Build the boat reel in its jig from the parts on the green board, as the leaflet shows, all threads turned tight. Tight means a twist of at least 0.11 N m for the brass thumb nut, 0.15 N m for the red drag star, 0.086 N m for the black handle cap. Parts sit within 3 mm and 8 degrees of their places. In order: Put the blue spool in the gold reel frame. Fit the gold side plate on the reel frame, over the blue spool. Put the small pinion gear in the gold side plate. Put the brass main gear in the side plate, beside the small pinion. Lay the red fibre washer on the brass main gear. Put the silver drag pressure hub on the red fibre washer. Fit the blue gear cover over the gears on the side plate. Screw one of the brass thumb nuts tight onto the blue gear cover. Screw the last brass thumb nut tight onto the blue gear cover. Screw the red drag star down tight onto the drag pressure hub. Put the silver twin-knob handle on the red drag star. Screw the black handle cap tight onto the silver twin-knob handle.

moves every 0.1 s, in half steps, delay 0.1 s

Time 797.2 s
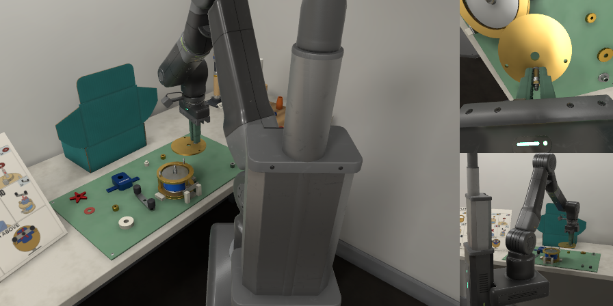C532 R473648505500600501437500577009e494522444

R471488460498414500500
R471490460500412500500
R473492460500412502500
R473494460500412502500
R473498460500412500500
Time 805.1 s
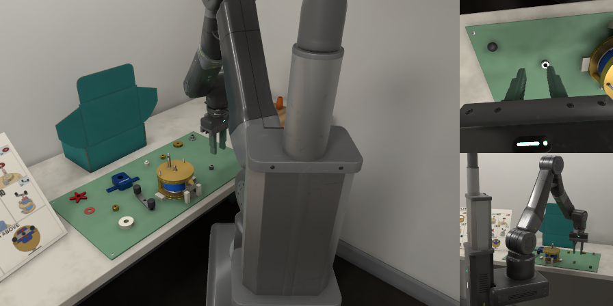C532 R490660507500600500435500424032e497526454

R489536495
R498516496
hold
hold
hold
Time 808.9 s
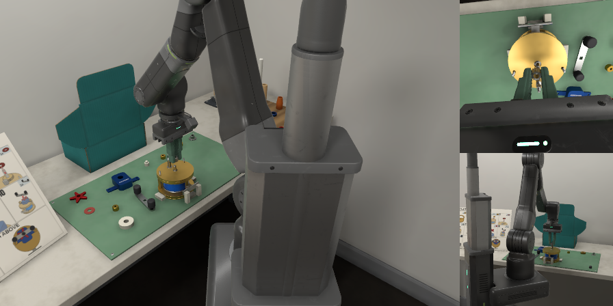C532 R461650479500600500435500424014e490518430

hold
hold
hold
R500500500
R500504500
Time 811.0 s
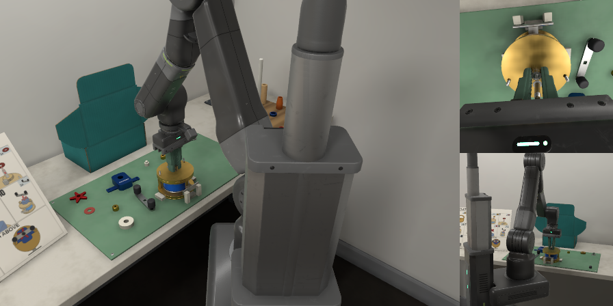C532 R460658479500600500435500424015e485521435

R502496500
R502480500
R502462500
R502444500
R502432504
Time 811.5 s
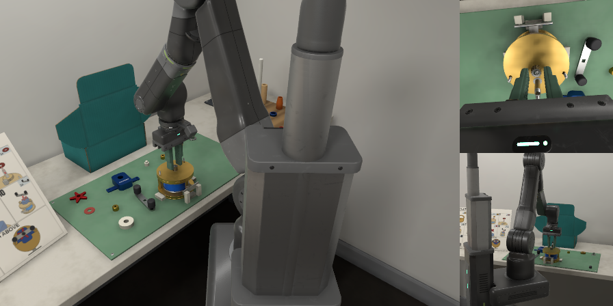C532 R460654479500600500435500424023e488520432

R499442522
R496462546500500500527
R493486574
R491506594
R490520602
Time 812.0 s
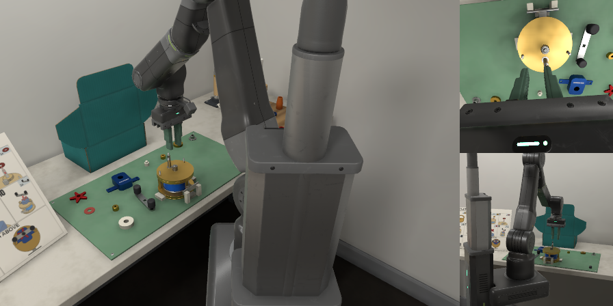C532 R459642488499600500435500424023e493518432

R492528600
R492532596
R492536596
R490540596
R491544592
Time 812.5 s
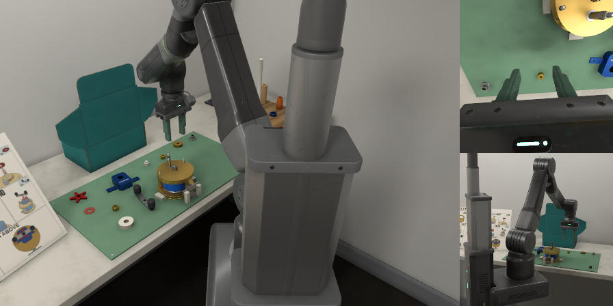C532 R456650515500600500435500424050e484529451

R493548590
R493550588
R493552578
R494550566
R497542540
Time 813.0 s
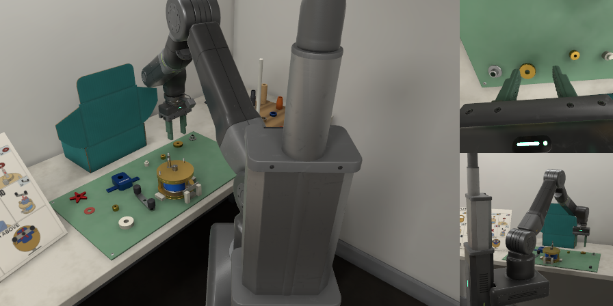C532 R454663539500600500435500424050e478547470

R500530516
R502514502
hold
hold
hold
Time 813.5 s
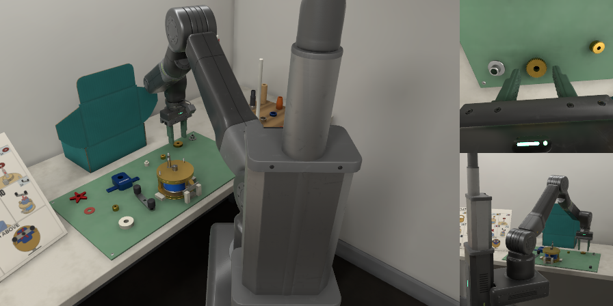C532 R453670544500600500435500424050e477553476

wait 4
R500508498
R500520498
R500524498
R502518498
R502508498
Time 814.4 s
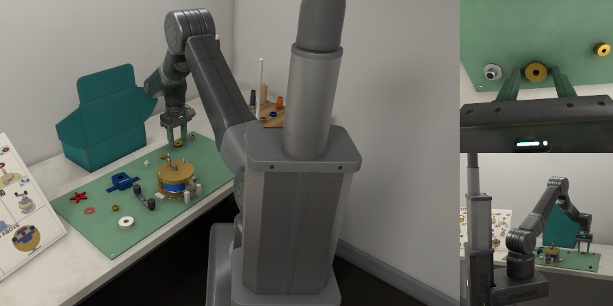C532 R453674544500600500435500424050e476555477

hold
hold
R500498498500500500472
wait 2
R502498498
hold
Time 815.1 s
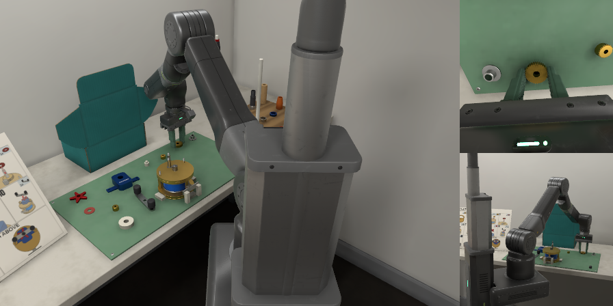C532 R453675544500600500435500424034e476556477

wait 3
R503480494
R502460486
R503442460
R504434432
R505432412
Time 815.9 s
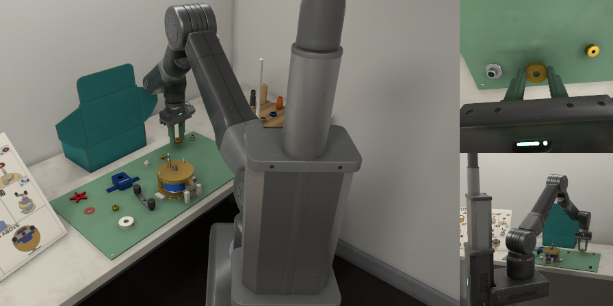C532 R453669541500600500435500424034e477550473

R503438406
R504444402
R506446400
R506448398
R504452398
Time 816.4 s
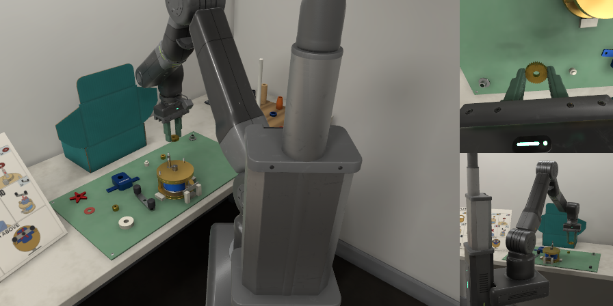C532 R454653516500600501435500424034e482531453

R505456396498502500500
R504460398
R505472408
R505484422
R504502450
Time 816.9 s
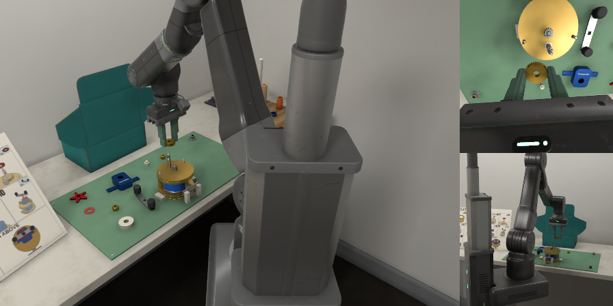C532 R455642490500600500434500425034e490519433

R501514476
R501512492
R502504498
hold
hold
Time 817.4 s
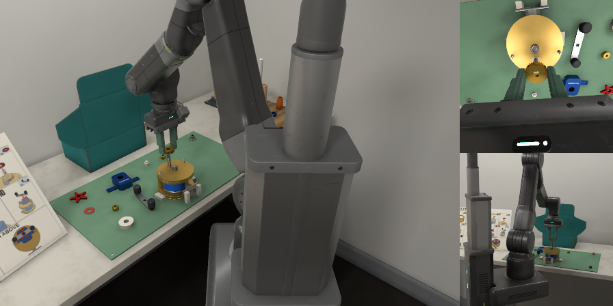C532 R455644483500600500434500425034e491518430

hold
hold
hold
R500500500
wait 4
R502502500
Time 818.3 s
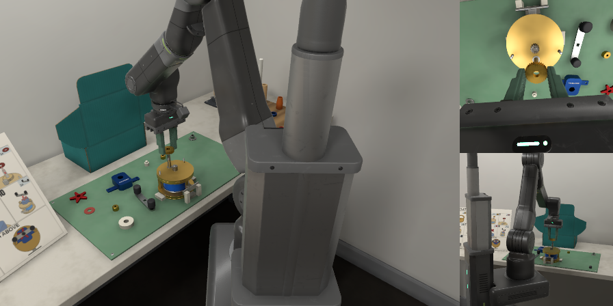C532 R455644483500600500434500425034e491518430

R502504500
R500508500
R500510500
R502510500
R502510498
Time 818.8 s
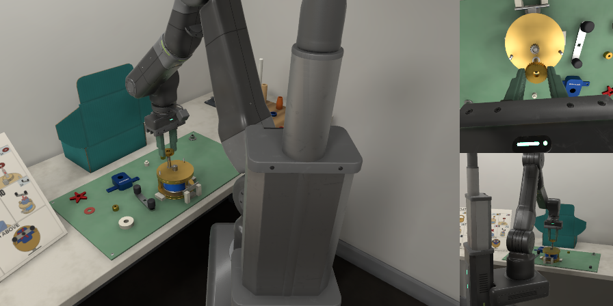C532 R455646483500600500434500425034e489519431

R502510498
R502510498
R502510500
R502510500
R502510498
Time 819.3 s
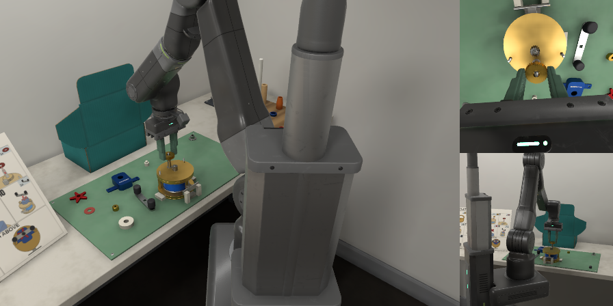C532 R455649483500600500434500425034e488520433

R502510498
R502510498
R502510500
R502510500
R502510498
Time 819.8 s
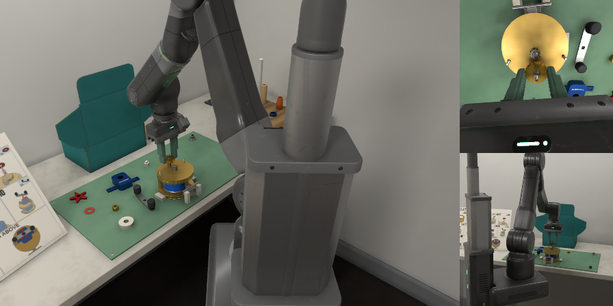C532 R455653483500600500434500425034e486521434

R502510498
R500510498
R500510500
R502510500
R502510500
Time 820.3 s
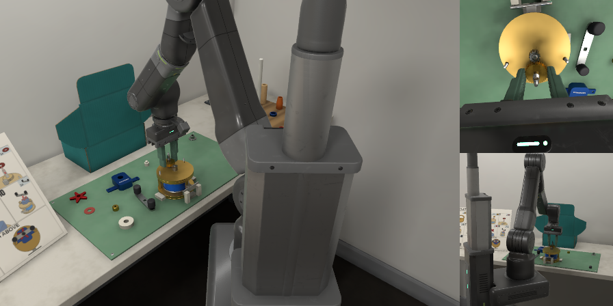C532 R455656483500600500434500425034e484522436

R502510498
R502508498
hold
hold
R500500500502500500510
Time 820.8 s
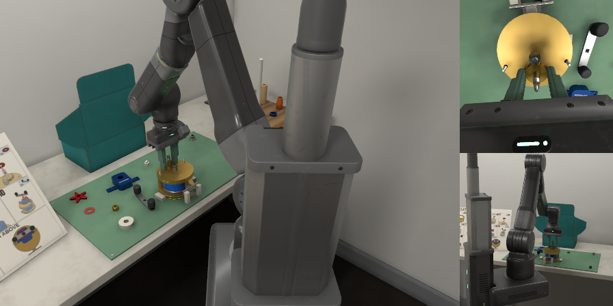C532 R455658483500600500434500425034e483523437

R500500500502500500509
R502500498500500500500
hold
hold
hold
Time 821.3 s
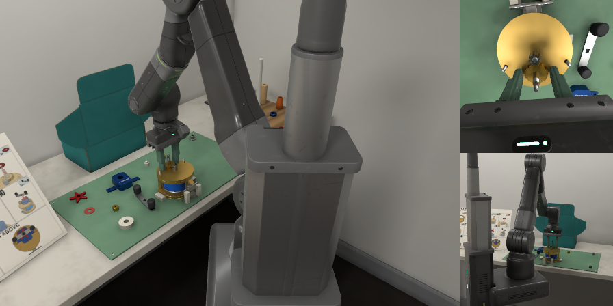C532 R455658483500600500434500425043e482523437

R502498500
R502484500
R500466500
R500444498
R498432496
R487440488
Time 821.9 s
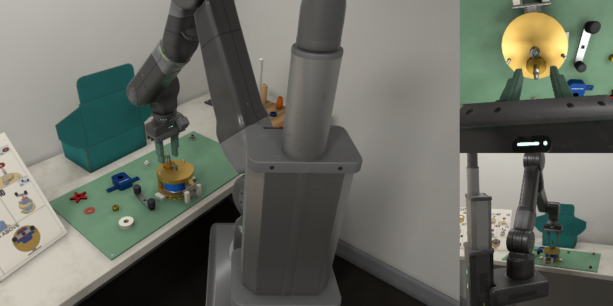C532 R455650483500600500434500425043e486521434

R468458478
R444482465
R427502455
R419518450
R418528448
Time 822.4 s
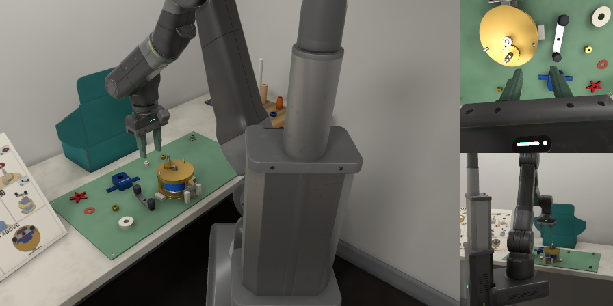C532 R442643475500600500434500425043e487519427

R420534448
R421538450500498502500
R423542452
R423544452
R425548455
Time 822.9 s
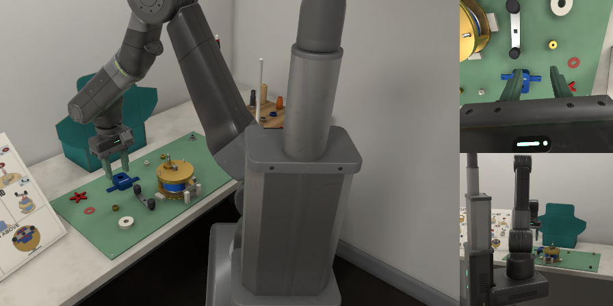C532 R420654462500600500435501424043e471525424

R429550455
R436552460
R446552465
R466544478
R485532490
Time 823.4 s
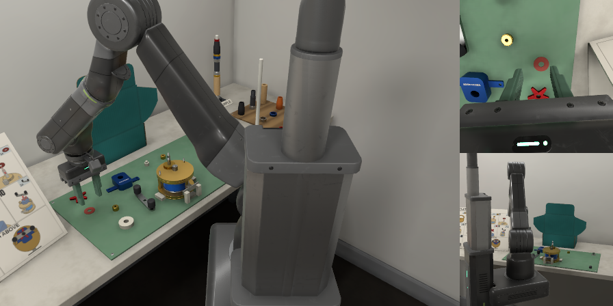C532 R403667451500600500435500424043e454536421

R496516498
hold
hold
hold
R502504502
R504512502
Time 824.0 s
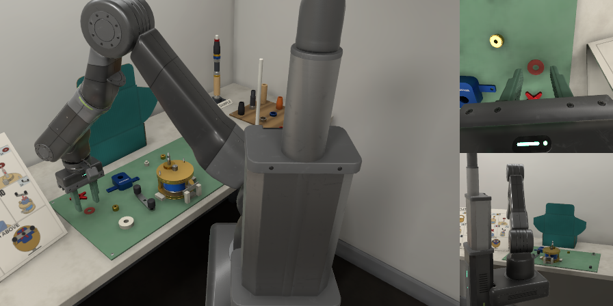C532 R402671450500600500435500424043e451539421

R502518502
R502520500
R502518500
R502512500
R502504500
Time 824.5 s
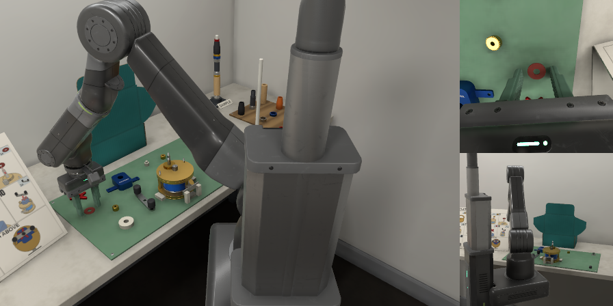C532 R402675451500600500435500424043e448542422

hold
hold
R502500500500500500474
hold
hold
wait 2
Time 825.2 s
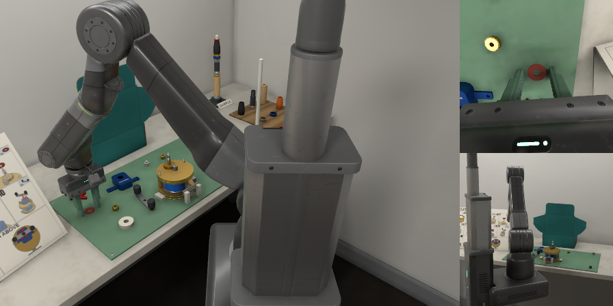C532 R402676451500600500435500424030e448542422

hold
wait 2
R506482503
R513462506
R536444520
R560436535
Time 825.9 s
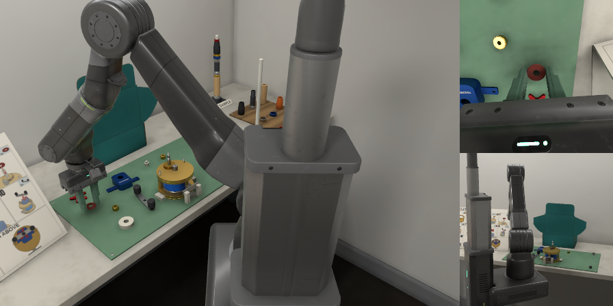C532 R404671452500600500435500424029e450539421

R575436545
R583440548
R585444549
R587446551
R589450551
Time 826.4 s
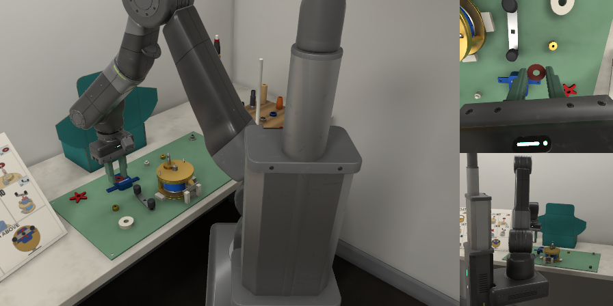C532 R424655464499600500435499424029e469527425

R588454553
R590458553
R588462553
R581472546
R568484540
